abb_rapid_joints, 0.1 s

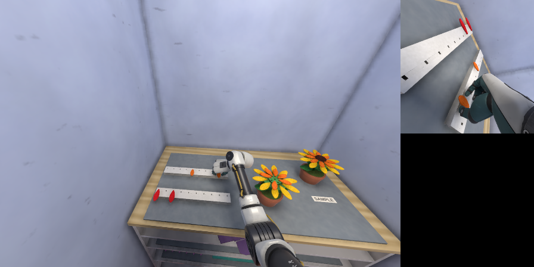R joints 35 9 75 40 -80 -83, 615 -225 47, 39 -11 -91, 26 97 -1, 14, tips 16 26 124, 15 68 126, 6 43 74, -10 40 66, -22 39 60. Torso joints 393. Base. Head -10 31. Camera 88 -19 678, 84 -15 -53, -17 -99 0
MoveAbsJ [34.6,9.4,75.4,39.6,-79.8,-83.0], vmax, fine, tool0;
g_MoveTo 14.3;
Set_thumb [15.6,26.2,124.4];
Set_index [15.2,67.8,125.9];
Set_middle [6.3,43.2,74.2];
Set_ring [-9.6,39.8,66.1];
Set_little [-21.7,39.1,59.7];
Set_torso [393.4];
Set_base [0.0,0.0,0.0];
Set_head [-9.9,30.9];

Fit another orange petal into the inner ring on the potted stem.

g_MoveTo 9.3;
Set_thumb [14.6,31.2,124.4];
Set_index [15.1,60.8,125.9];
Set_middle [6.2,43.7,73.9];
Set_ring [-9.6,39.8,66.2];
Set_little [-21.6,39.1,59.8];
Set_base [0.0,-0.1,0.0];
Set_head [-9.8,30.9];
